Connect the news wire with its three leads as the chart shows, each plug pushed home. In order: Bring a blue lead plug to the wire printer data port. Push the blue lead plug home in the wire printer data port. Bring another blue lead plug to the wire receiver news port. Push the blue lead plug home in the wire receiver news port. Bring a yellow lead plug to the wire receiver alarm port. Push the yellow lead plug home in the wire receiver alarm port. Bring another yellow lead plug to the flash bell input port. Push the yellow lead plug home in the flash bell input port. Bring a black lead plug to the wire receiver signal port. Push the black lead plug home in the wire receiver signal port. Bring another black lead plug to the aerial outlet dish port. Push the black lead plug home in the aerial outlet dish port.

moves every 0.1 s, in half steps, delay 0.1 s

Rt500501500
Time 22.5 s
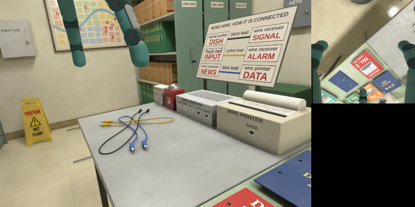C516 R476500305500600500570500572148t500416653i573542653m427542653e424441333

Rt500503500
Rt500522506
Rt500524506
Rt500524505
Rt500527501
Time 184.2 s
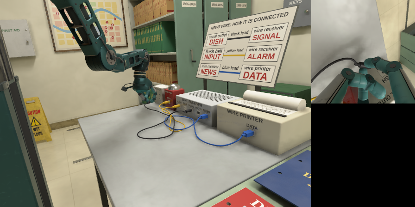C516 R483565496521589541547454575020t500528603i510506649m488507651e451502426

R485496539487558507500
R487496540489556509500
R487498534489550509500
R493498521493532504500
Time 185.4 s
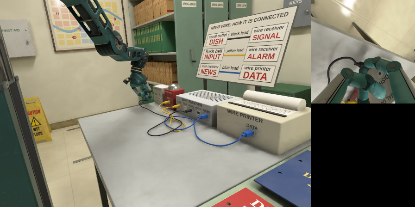C516 R481563505530594514585467542020t500528603i510506649m488507651e455490444

R511494497
R511498503
R520500511
R532498516
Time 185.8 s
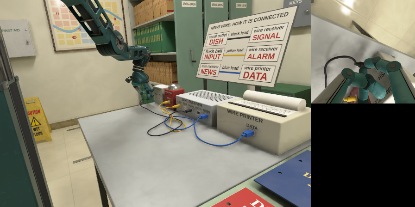C516 R483562505530594514585467541019t500528604i510506649m488507651e456490444

R526498514
R514498508
R510498504
R510498504
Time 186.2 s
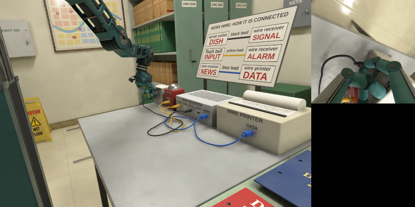C516 R487562507530594514585467541019t500528603i510506649m488507651e459485448

R511500505
hold
hold
hold
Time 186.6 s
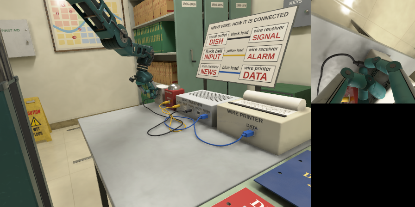C516 R488562507530594514585467541019t500528604i510506650m489506650e460484449

hold
hold
R504496501
hold
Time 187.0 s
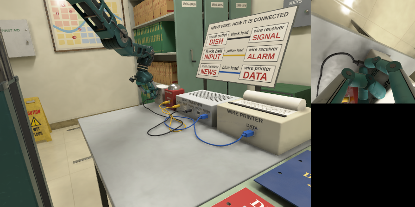C516 R488562507530594514585467541019t500528603i510506650m489506650e460484449

R504494501
R507496501
R509496503
Rt500501502
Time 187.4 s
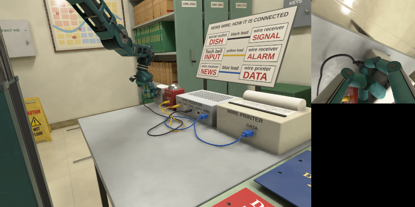C516 R488561507530595514585467541019t500528603i510506650m489506650e460484449

hold
Rt500501501
Rt500499497
Rt500498499
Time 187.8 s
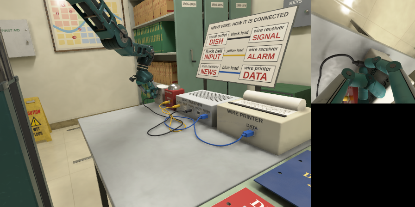C516 R488561507530594514585467541019t500529605i511506650m489506650e460484449

R504498501t500496501
R501500499
R497500497
R496500496
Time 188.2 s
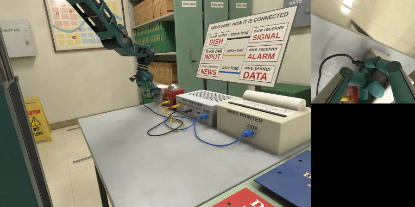C516 R489561507530594514585467541017t500525605i511506650m489506650e460485448

R496500496
hold
hold
hold
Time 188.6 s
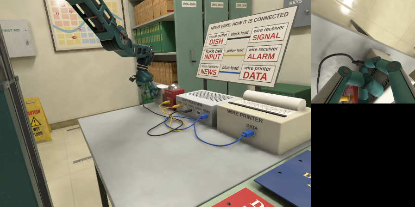C516 R488561507530594514585467540016t500525605i511506650m489506650e459486448

R497498497t500504497
R494498497
hold
hold
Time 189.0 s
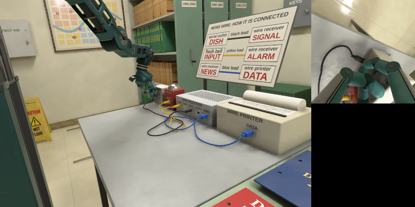C516 R487561507530594514585467541012t500528603i507504648m493504648e459486447

R501500501t500501501
hold
Rt500500502
Rt500500502
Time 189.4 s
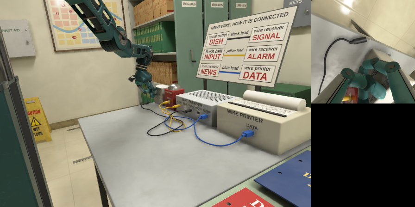C516 R487561507530594514585467541013t500529604i507504648m493504648e459486447

Ri509505505m491505505
Ri510506505m489506505
Rt500500498
hold
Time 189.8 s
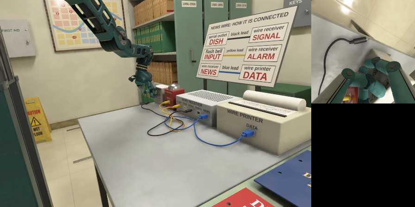C516 R487561507530594514585467540024t500529605i514508652m486508652e459486447

Rm498501500
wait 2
Rt500500501
hold
Rt500500502
Rt500501502
Rt500501502
hold
R499500499500498500500
R493504502501486499500
